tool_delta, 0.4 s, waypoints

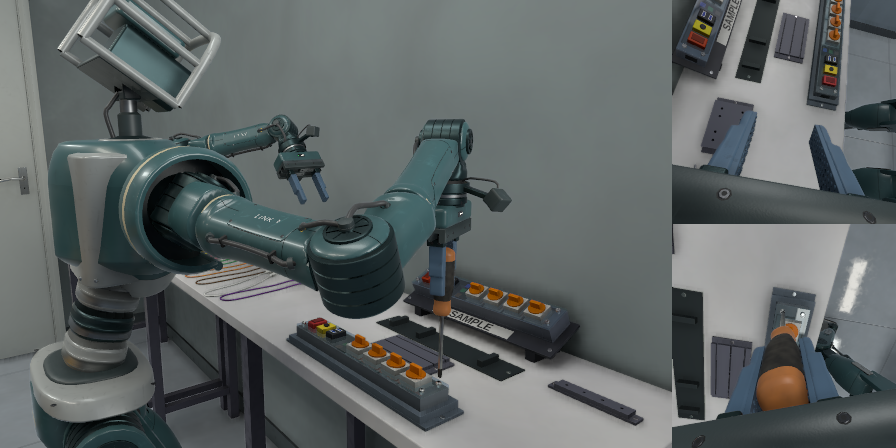R 155 232 747, 0 100 -1, -53 -1 -85, 29. L -55 166 1231, 37 75 -55, -83 0 -56, 50. Base. Camera 1288, 0 18 98, 100 1 0

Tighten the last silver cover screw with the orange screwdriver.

R500498500500501395471 L500500500 B500500500
